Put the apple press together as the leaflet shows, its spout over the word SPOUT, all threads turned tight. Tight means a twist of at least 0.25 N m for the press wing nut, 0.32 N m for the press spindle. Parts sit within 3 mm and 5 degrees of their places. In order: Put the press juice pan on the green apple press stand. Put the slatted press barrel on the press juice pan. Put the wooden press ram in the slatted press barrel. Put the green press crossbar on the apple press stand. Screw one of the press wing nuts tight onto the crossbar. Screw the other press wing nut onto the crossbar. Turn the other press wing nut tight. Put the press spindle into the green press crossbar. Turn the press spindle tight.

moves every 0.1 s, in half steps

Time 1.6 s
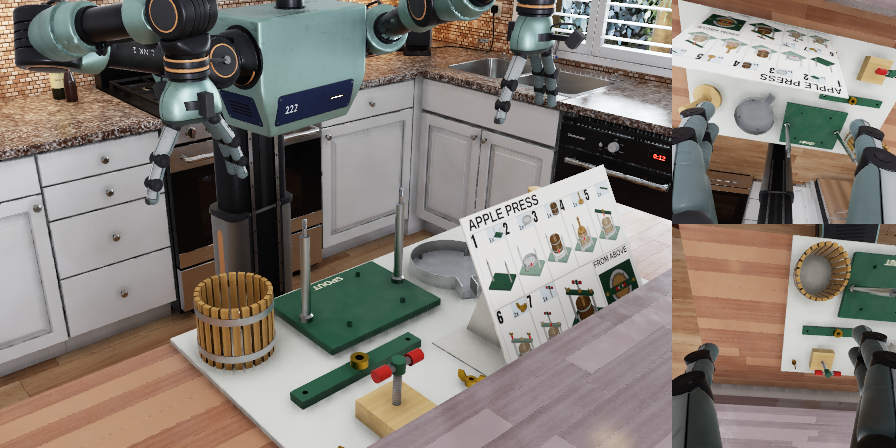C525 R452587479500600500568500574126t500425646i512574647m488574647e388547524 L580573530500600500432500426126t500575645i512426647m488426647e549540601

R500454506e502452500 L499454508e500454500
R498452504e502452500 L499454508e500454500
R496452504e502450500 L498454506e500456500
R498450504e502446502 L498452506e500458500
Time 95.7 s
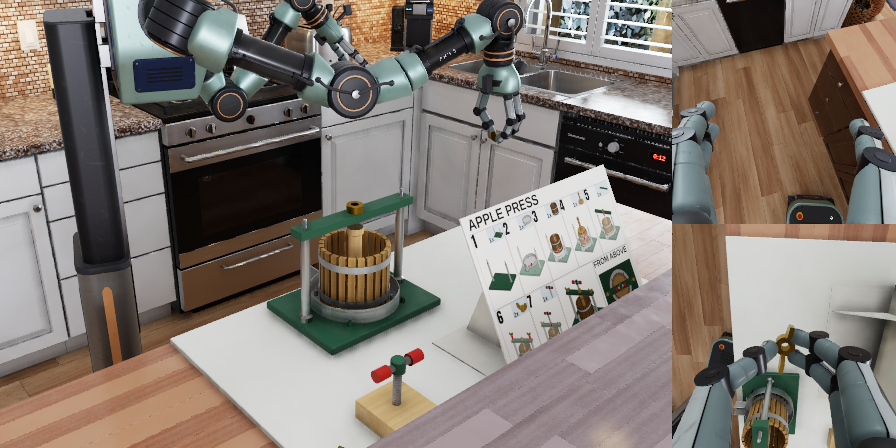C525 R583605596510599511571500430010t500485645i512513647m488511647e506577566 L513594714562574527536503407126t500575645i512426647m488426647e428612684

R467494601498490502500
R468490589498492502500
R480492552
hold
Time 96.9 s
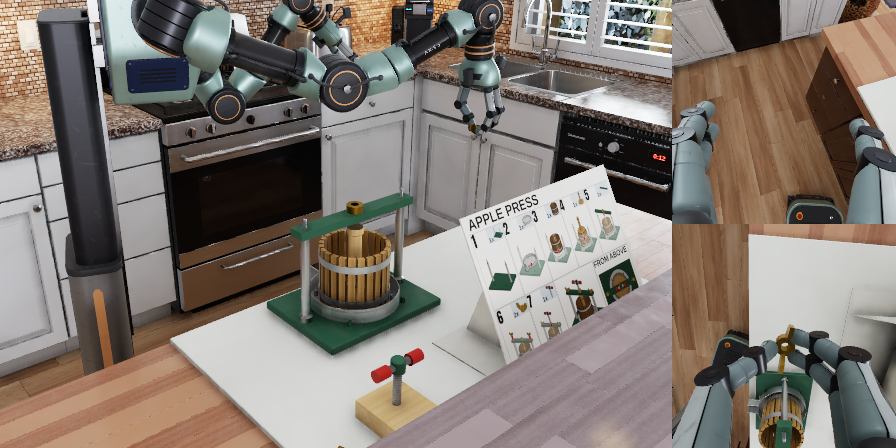C525 R574605603508599509573500431010t500485645i512513647m488511647e499575572 L511595708562574524534502406126t500575645i512426647m488426647e425612680

B451480477
B445478473
B442477472
B445479474
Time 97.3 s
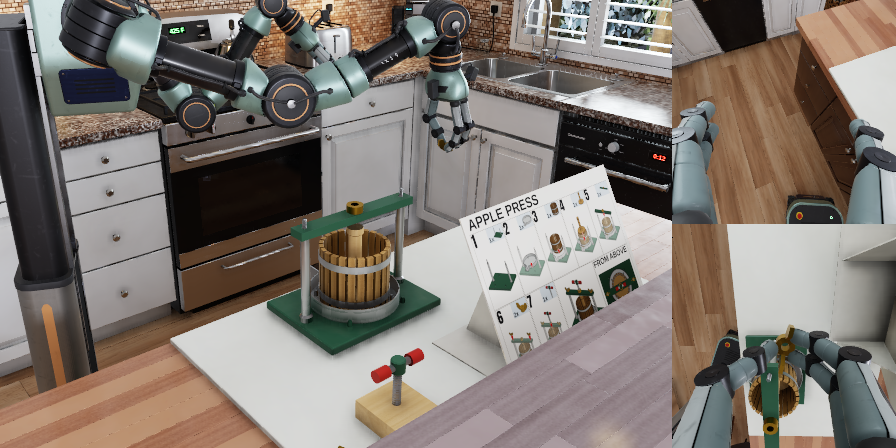C525 R553604570510599510567501426010t500485645i512513647m488511647e478575549 L498593679565573520527503404126t500575645i512426647m488426647e413612662

B450481476
B460485480
B472489486
B485494492
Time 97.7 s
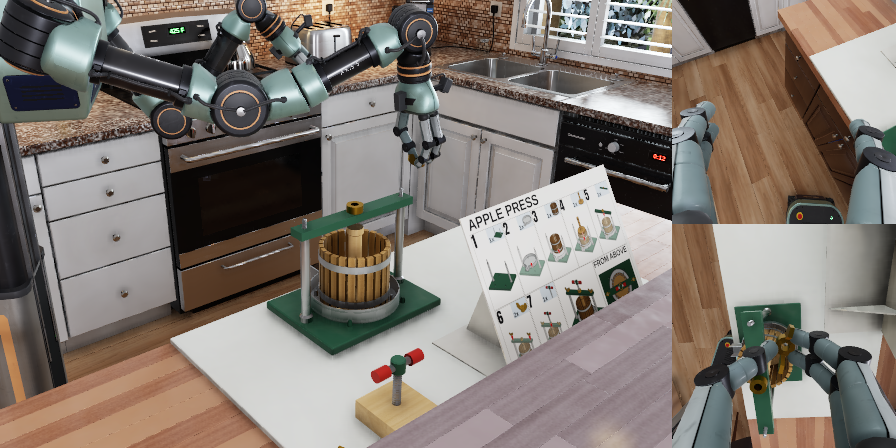C525 R538604551510599509563501422010t500485645i512513647m488511647e461574531 L489593663566573517522503402126t500575645i512426647m488426647e403612648

hold
hold
R502500506498498502500
hold
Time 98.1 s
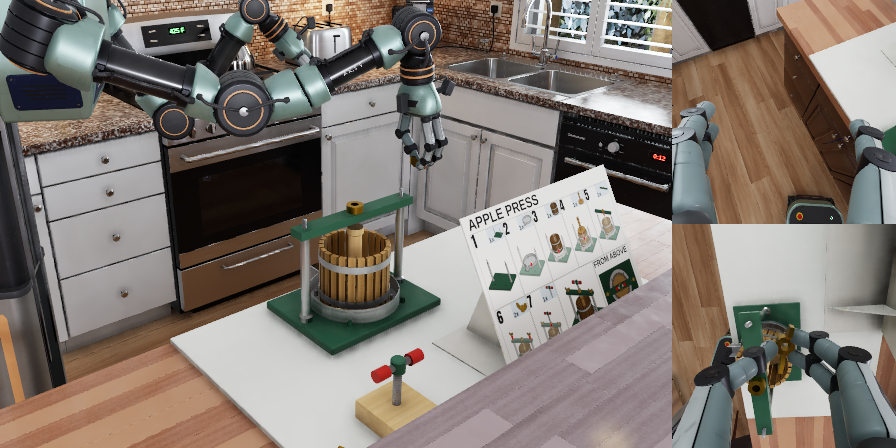C525 R540605552509599508564501423010t500485645i512513647m488511647e460574530 L492595664565574516521503402126t500575645i512426647m488426647e402612647

hold
hold
hold
hold
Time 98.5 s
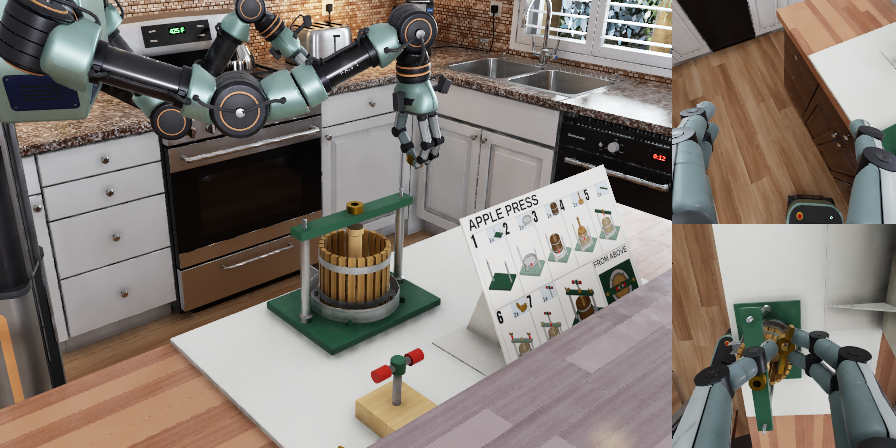C525 R538604551509599508564501423010t500485645i512513647m488511647e460574530 L490594663566574517521503402126t500575645i512426647m488426647e402612647

hold
hold
R495514510494490496500
R487530521488480495500i500493497
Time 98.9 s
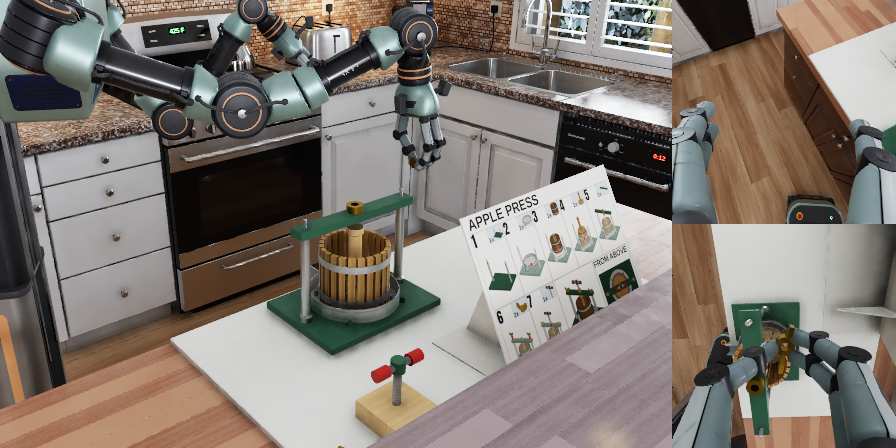C525 R539607553510599506567498426010t500485645i512513647m488511647e460575531 L491594664565574517521503402126t500575645i512426647m488426647e402612647

R480542530490474497500
R474542532496472498500
R474538528500474498500
R476532524500478500500
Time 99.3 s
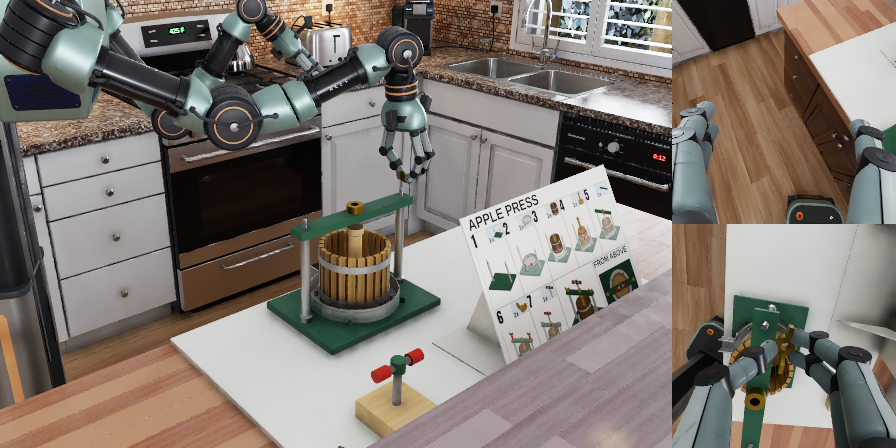C525 R535614558511599505579494439010t500485645i512513646m488511647e455581536 L490594664566574517521503402126t500575645i512426647m488426647e402612647

R483520513500486502500
R489510509500492500500
hold
R494500500
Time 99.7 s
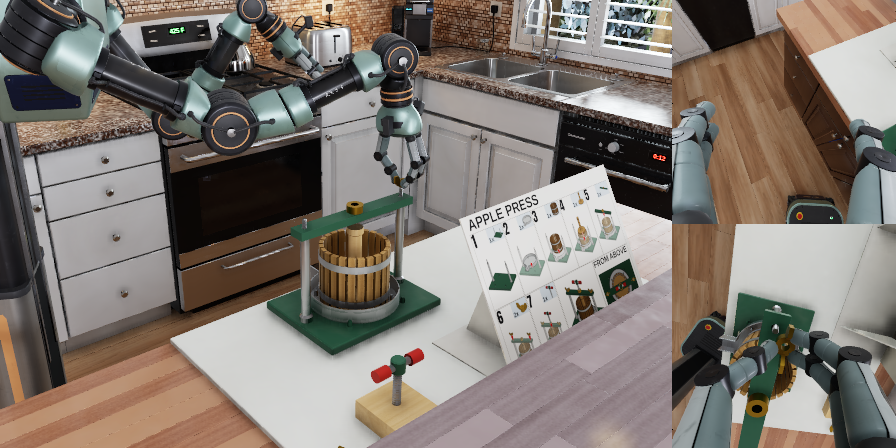C525 R533618561510599505583494445010t500485645i512513646m488511647e453584537 L490594664566574517521503402126t500575645i512426647m488426647e402612647

hold
hold
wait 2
R496498496
R496498494
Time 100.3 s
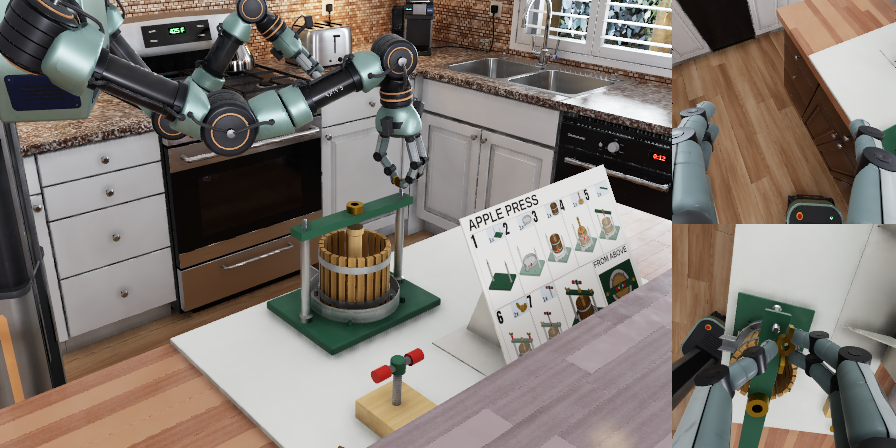C525 R532618561510599505583494445010t500485645i512513646m488511647e453584537 L490594664566574517521503402126t500575645i512426647m488426647e402612647

hold
hold
hold
R496498506
R495500514
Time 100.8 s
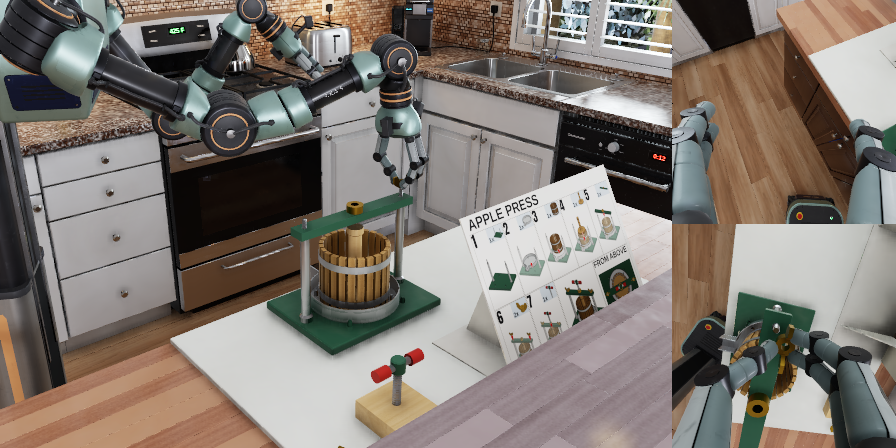C525 R532618561510599505583495445010t500485645i512513646m488511647e453584537 L490594664566574517521503402126t500575645i512426647m488426647e402612647

R495500518500500502500
R497502516
R497504510
R496506504
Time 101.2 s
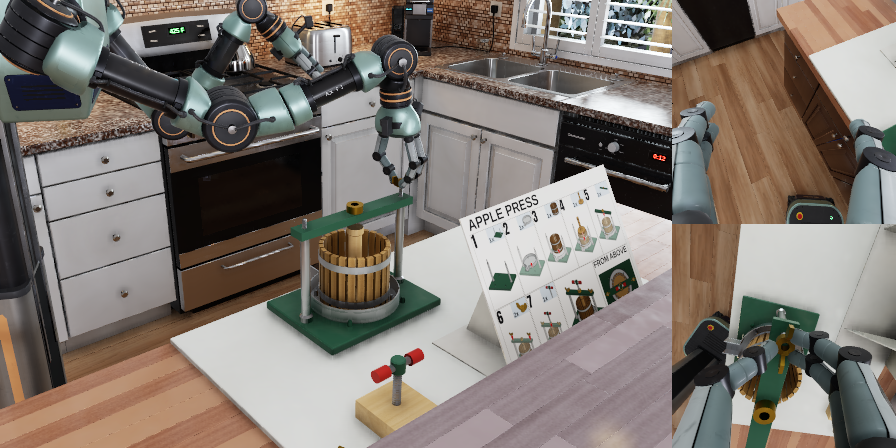C525 R532619564509599505583495445010t500485645i512513646m488511647e453583539 L490594664566574517521503402126t500575645i512426647m488426647e402612647

R496506500
R496508498
R498510498
R498510498
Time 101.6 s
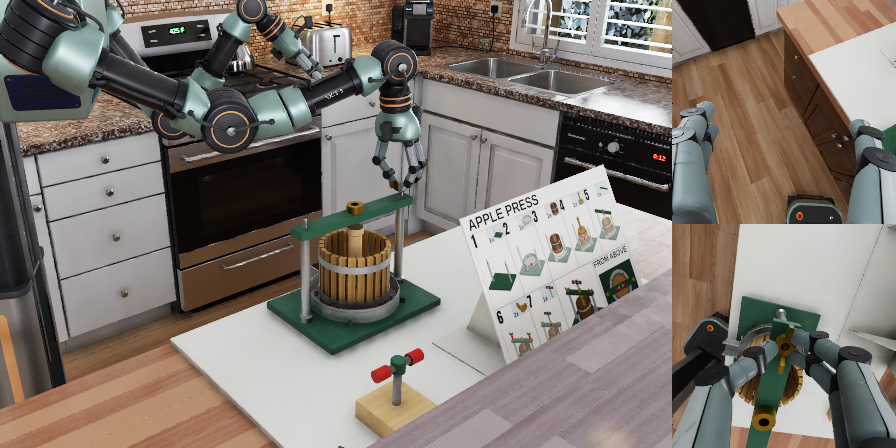C525 R532622564509599505583495445010t500485645i512513646m488511647e453584539 L490594664566574517521503402126t500575645i512426647m488426647e402612647

R496510498
R496510498
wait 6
R494498500
hold
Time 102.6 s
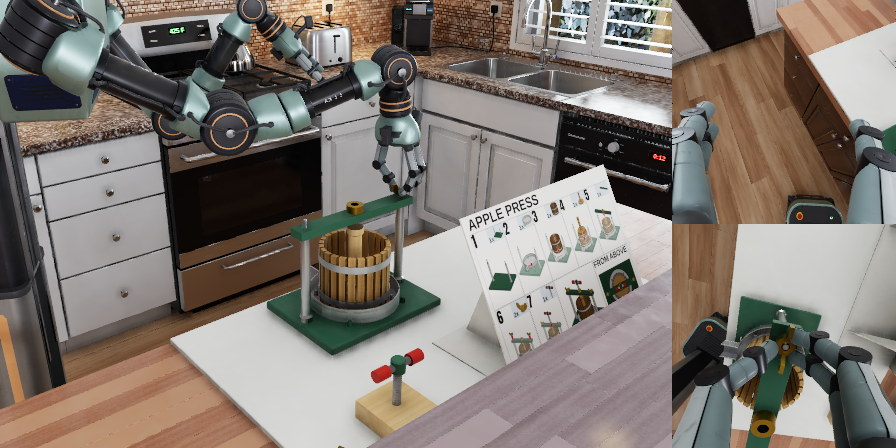C525 R532623564509599505583495445010t500486645i512514646m488511647e452584539 L490594664566574517521503402126t500575645i512426647m488426647e402612647

hold
R496498500t500506498i500493498m500494498
R498496500t500502499i500498499m500498499
R502494500t500499500i500501500m500501500
R506494502t500498500i500502500m500502500
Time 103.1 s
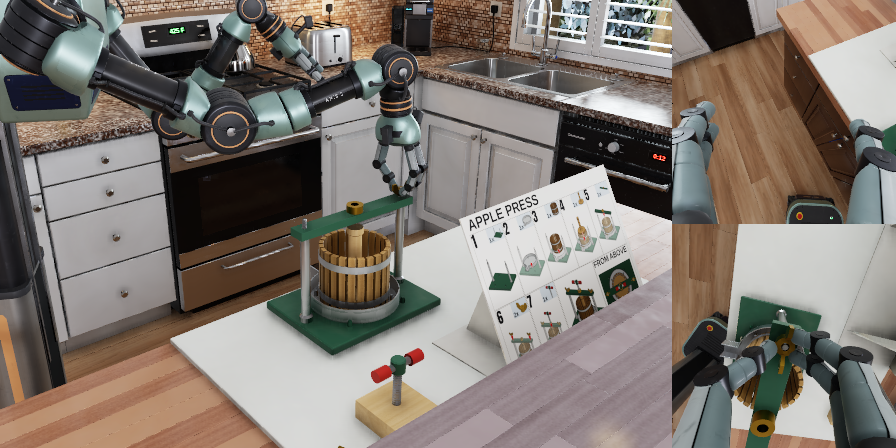C525 R532623564509599505583496445012t500484646i512514646m488512647e453584539 L490594664566574517521503402126t500575645i512426647m488426647e402612647

R510492503t500497500i500504500m500503500
R516490505t500497500i500505500m500504500
R526492504t500489499i500512500m500516499
R532494502t500484499i500513500m500517499
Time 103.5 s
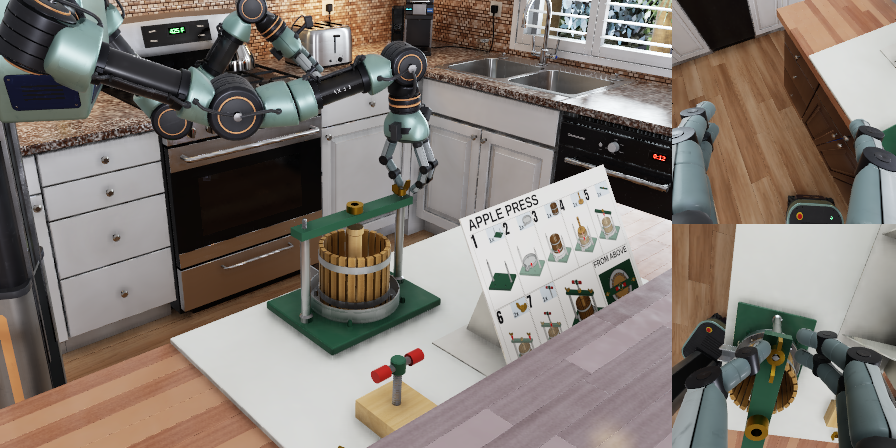C525 R537622566509599505583495445030t500475646i512523647m488522647e456578539 L490594664566574517521503402126t500575645i512426647m488426647e402612647

R533494492t500489499m500512499
R532494478t500496500i500505500
R519496464t500501500
R507496455
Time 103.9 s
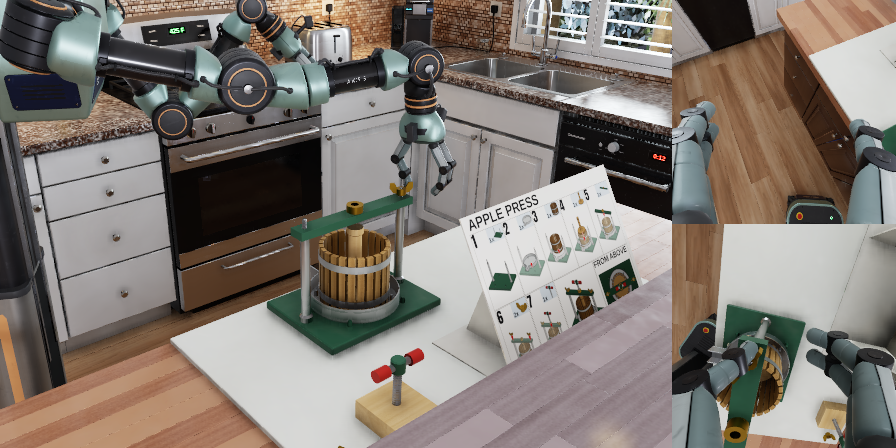C525 R544622562509599505583496445048t500465646i512530647m488530646e461566537 L490594664566574516521503402126t500575645i512426647m488426647e402612647

R489500455t500505500
R471500458
R456500473t500504500
R451502488
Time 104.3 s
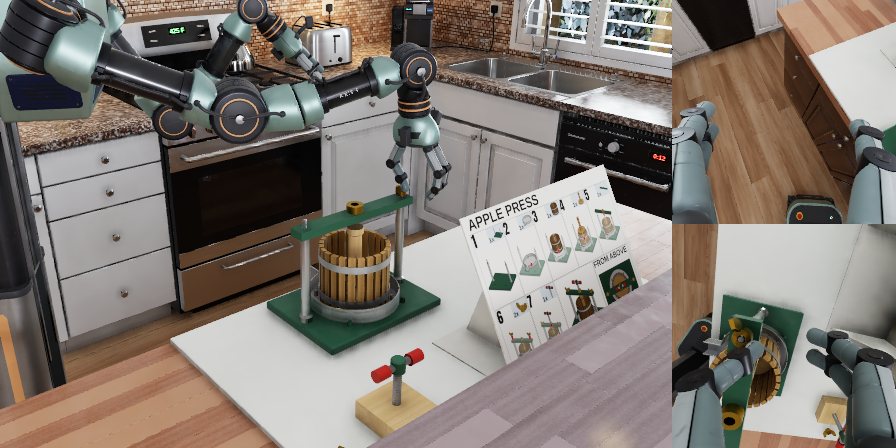C525 R539621556510599505583495444041t500472645i512530647m488530646e458578533 L491594664565574516521503402126t500575645i512426647m488426647e402612647

R453502509
R462500531
R481500543t500496500
R501500546t500495500
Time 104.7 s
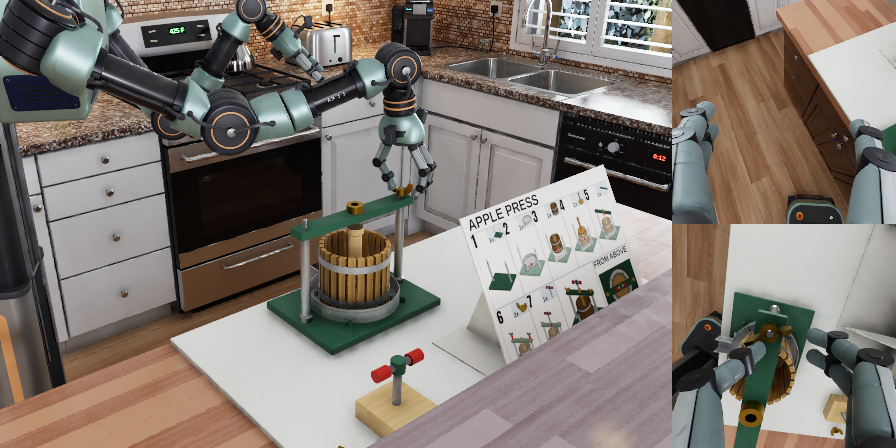C525 R534622561509599505583495444040t500473645i512530647m488530646e454583536 L490594663566574517521503402126t500575645i512426647m488426647e402612647

R523498538500498500500t500495501
R534498524t500495501
R538498503t500497501
R535498481
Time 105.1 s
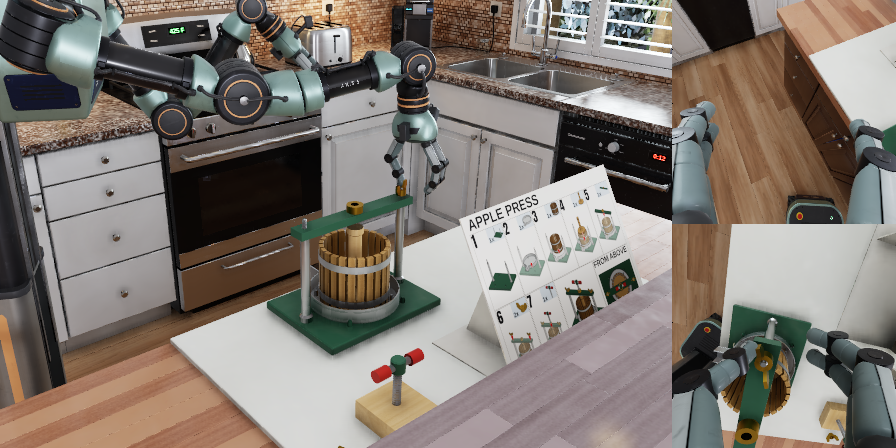C525 R541622565509599505584495445048t500465646i512530647m488530646e459571539 L490594664566574517521503402126t500575645i512426647m488426647e402612647

R521498464
R507498455t500503499
R489498455t500505499
R471500458t500506499
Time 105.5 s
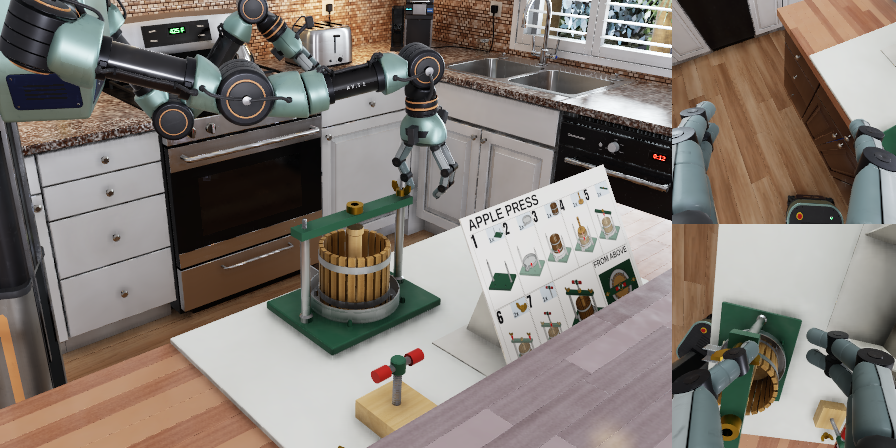C525 R543622558510599505583495445046t500467646i512530647m488530646e460570535 L491594665565574516521503402126t500575645i512426647m488426647e402612647

R454500469t500504499
R447500486t500503499
R450502508
R462502531
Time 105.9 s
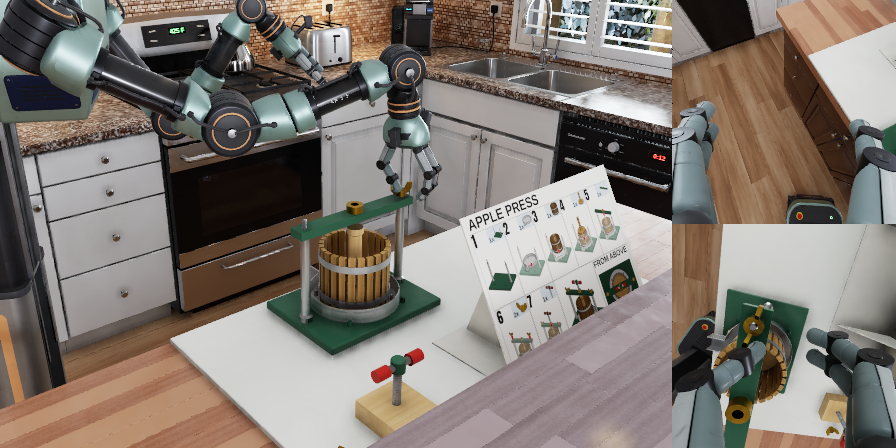C525 R535622557510599506583495445040t500474644i512530647m488530646e455583534 L490594663566574517521503402126t500575645i512426647m488426647e402612647

R483502545t500496501
R503502548t500495502
R521500539t500495502
R534498522t500495501
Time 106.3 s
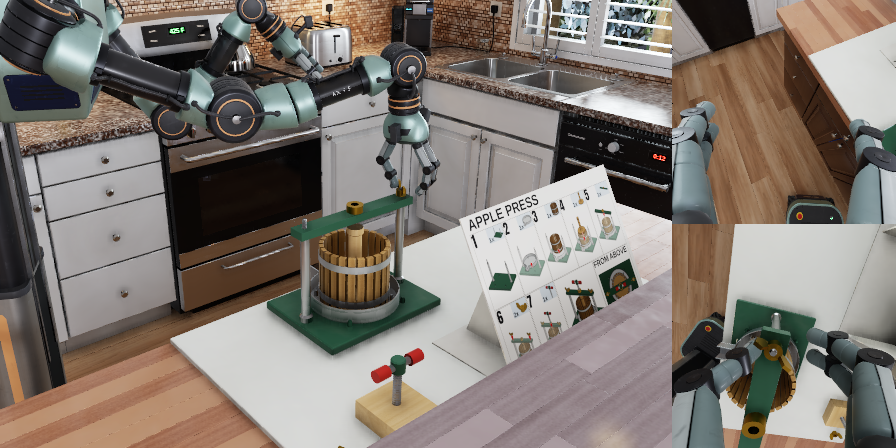C525 R537622565509599505584495445045t500468646i512530647m488530646e456579538 L490594664566574517521503402126t500575645i512426647m488426647e402612647

R538498501
R535498481
R521498464t500502500
R505498456t500504500
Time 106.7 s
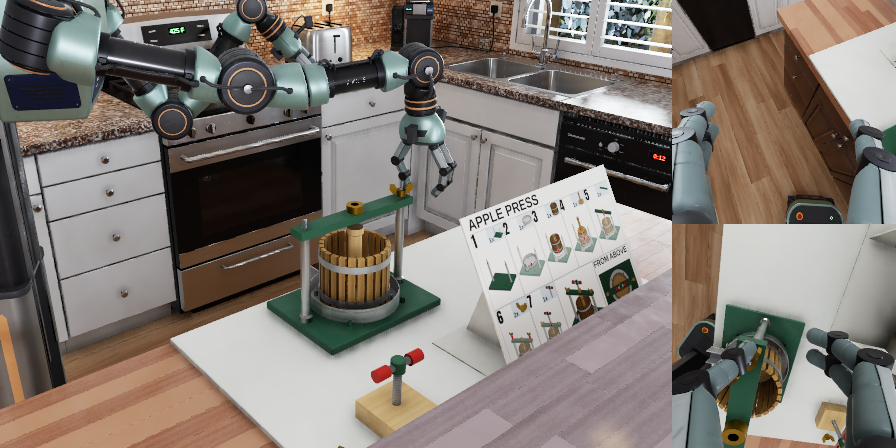C525 R544622562509599505583495445049t500464646i512530647m488530646e461566537 L490594664566574516521503402126t500575645i512426647m488426647e402612647

R487498455t500505500
R469500458t500506499
R452500471
R447502488t500503499
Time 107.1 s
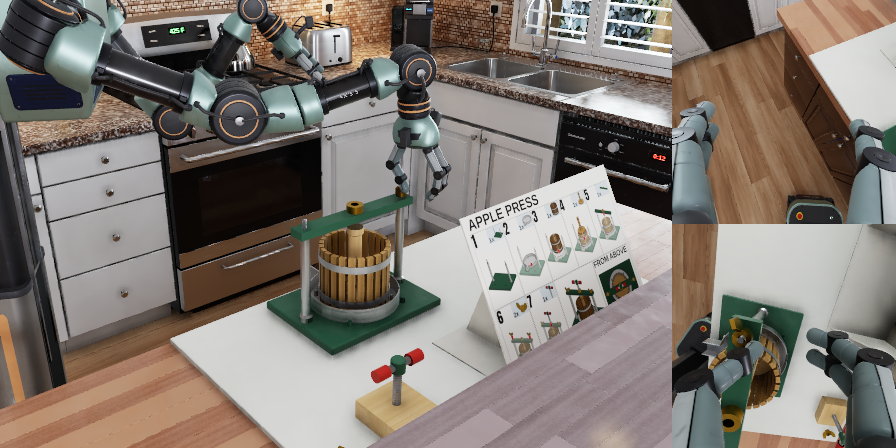C525 R539622556510599505583495444041t500472645i512530647m488530646e457578533 L491594664565574516521503402126t500575645i512426647m488426647e402612647

R453502509
R464502531t500497501
R483500543t500496501
R501502548t500494501
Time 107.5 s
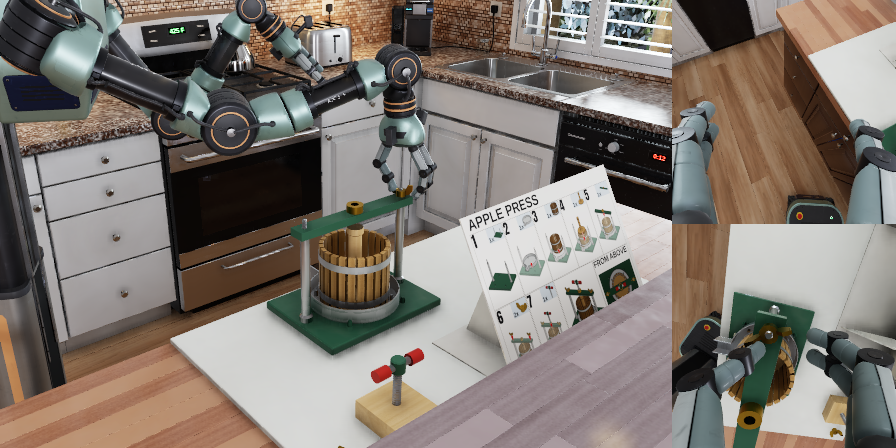C525 R534622561509599505583495445040t500473645i512530647m488530646e454583536 L490594663566574517521503402126t500575645i512426647m488426647e402612647

R521500539
R534498524t500495501
R538496499
R535498479
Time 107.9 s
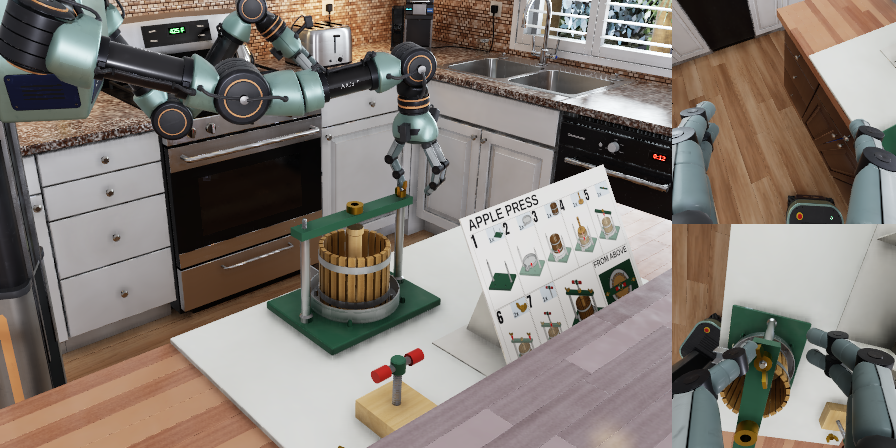C525 R541622565509599505584495445048t500465646i512530647m488530646e459571538 L490594664566574517521503402126t500575645i512426647m488426647e402612647

R521498464t500502500
R505498456
R485500455t500505499
R469500458t500506499
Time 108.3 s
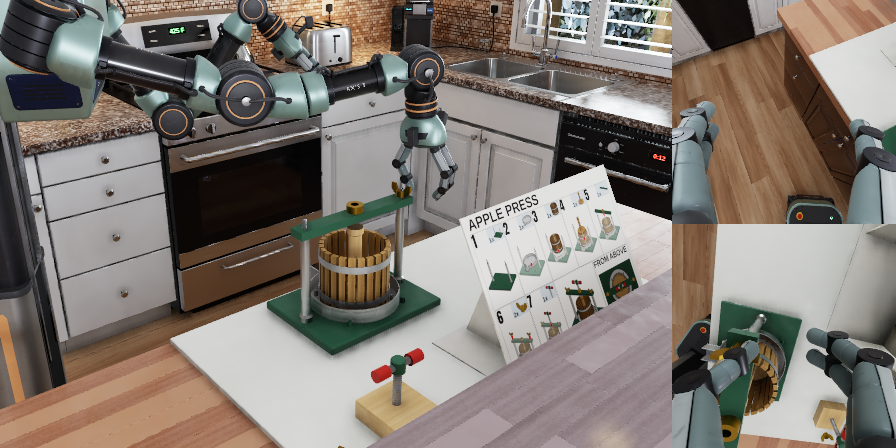C525 R543622558510599506583495445046t500467646i512530647m488530646e460571535 L491594665565574516521503402126t500575645i512426647m488426647e402612647

R452500473
R447500488t500503500
R451502510
R464502531t500497500
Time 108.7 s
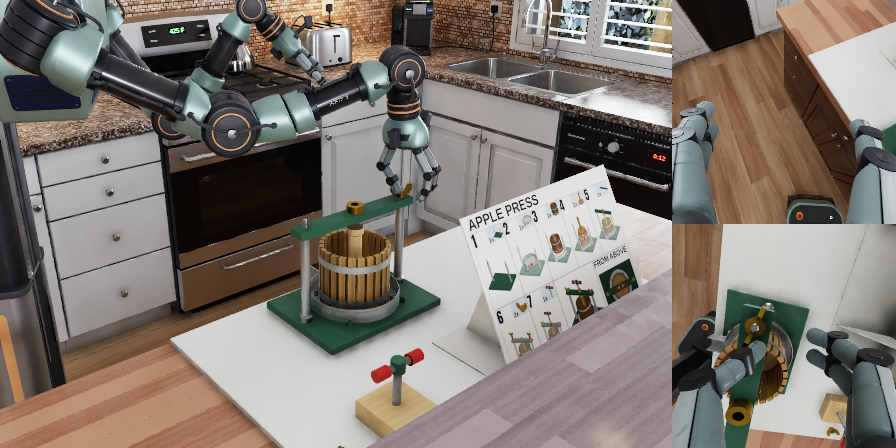C525 R535622557510599506583495445039t500474645i512530647m488530646e454583534 L490594663566574517521503402126t500575645i512426647m488426647e402612647

R485502545t500495500
R503502546t500494501
R521500539t500494501
R534498524
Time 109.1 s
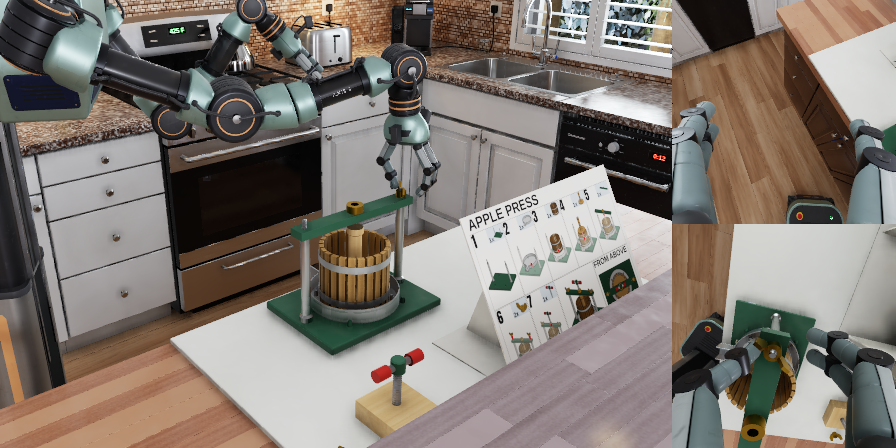C525 R537623565509599505584495445046t500467646i512530647m488530646e456578538 L490594664566574517521503402126t500575645i512426647m488426647e402612647

R536498499
R534498477
R519498463t500502500
R505498458t500504500
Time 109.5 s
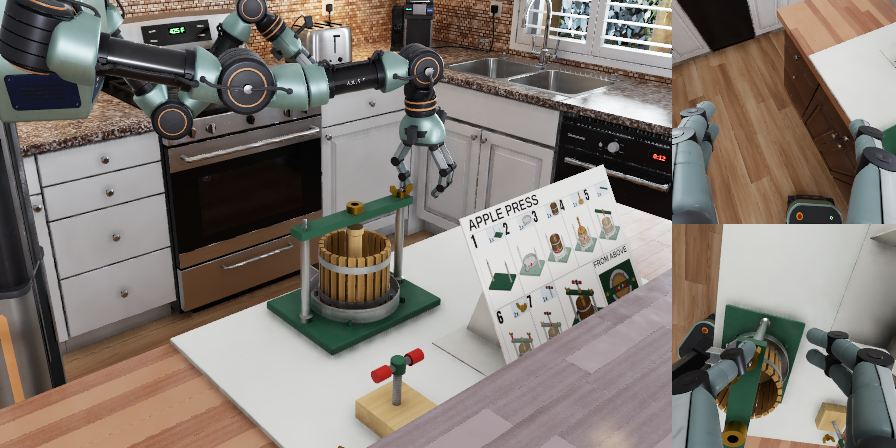C525 R544623563509599505584495445050t500463646i512530647m488530646e461566537 L490594664566574516521503402126t500575645i512426647m488426647e402612647

R495500462t500506500
R490498469t500507499
R488500471t500510499
Rt500511498
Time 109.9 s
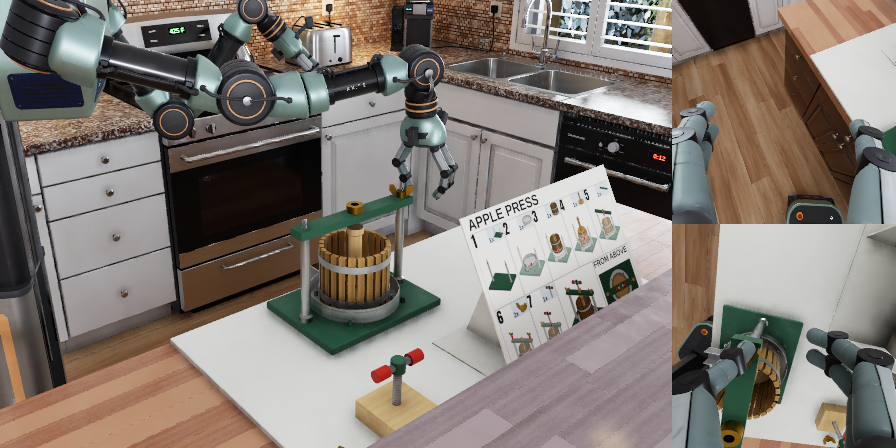C525 R544623561510599506583495444051t500463646i512530647m488530646e460571535 L490594666565574516521503402126t500575645i512426647m488426647e402612647

Rt500512498
Rt500513498
Rt500513497
Rt500514497
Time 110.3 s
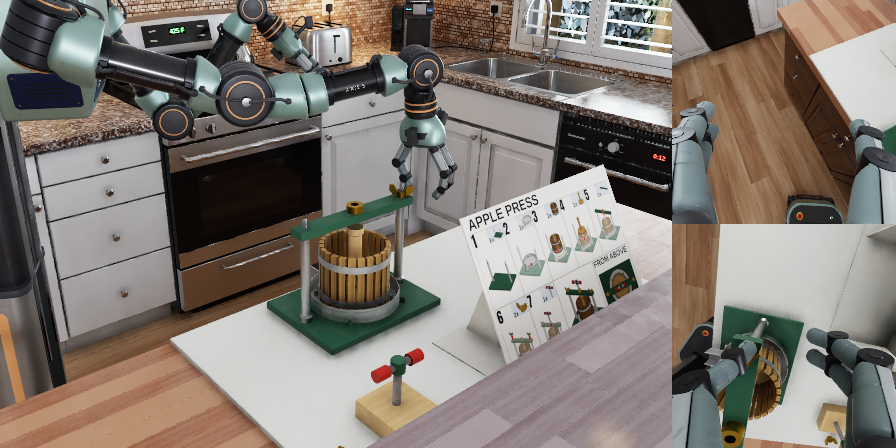C525 R544623561510599507582496443049t500464646i512530647m488530646e460571535 L490594665566574516521503402126t500575645i512426647m488426647e402612646

R490498473t500515497
R493490488t500515497
R498480506t500516497
R499458508498498500500
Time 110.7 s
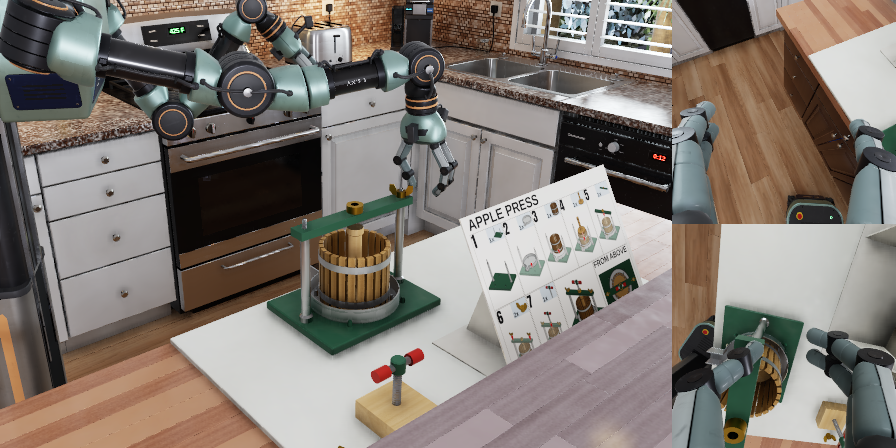C525 R544620562510599505583495444039t500474645i512530647m488530646e461567536 L490594663566574516521503402126t500575645i512426647m488426647e402612646

R494444500500504500500t500510497
R485458487504516500500t500497500
R480482471506528500500t500491502
R470508448508534501500t500490502
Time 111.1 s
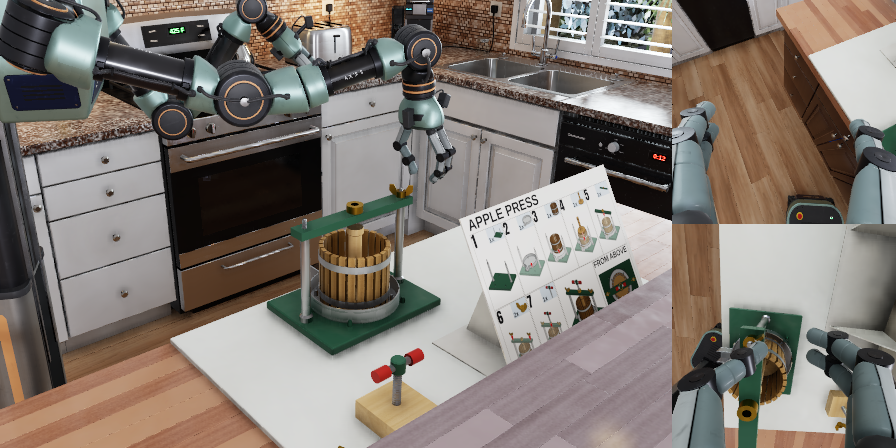C525 R542614558511599507573497432040t500474644i512530647m488530646e460571535 L490594664566574516521503402126t500575645i512426647m488426647e402612647

R461520427508536501500
R455532411506536502500t500497501
R453536405504534502500
R451540407502532502500
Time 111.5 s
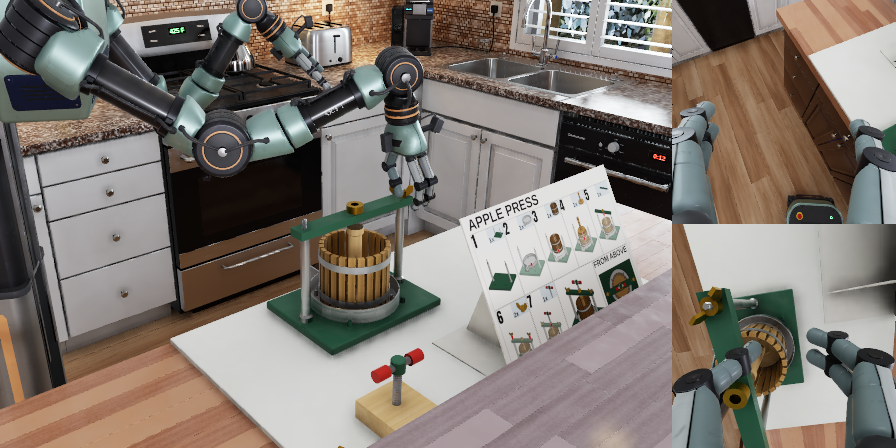C525 R533621539513599508554500416044t500469646i512530647m488530646e453589524 L490594664566574516521503402126t500575645i512426647m488426647e402612647

R451542409500530502500
R453544411500528502500
R453544409500526502500
R455542409500524502500
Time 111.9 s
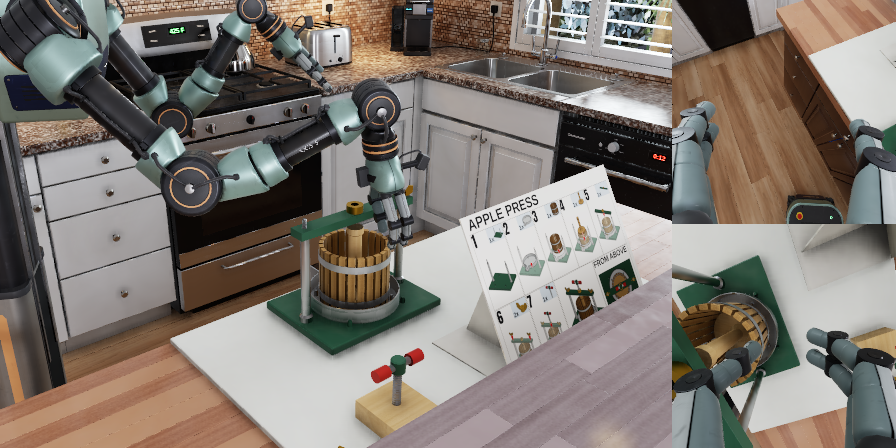C525 R525629523513599506537501407044t500469646i512530647m488530646e444601508 L490594664566574516521503402126t500575645i512426647m488426647e402612647

R455544407500526502500
R455546407500526502500
R455544407498526502500
R457544409498524502500
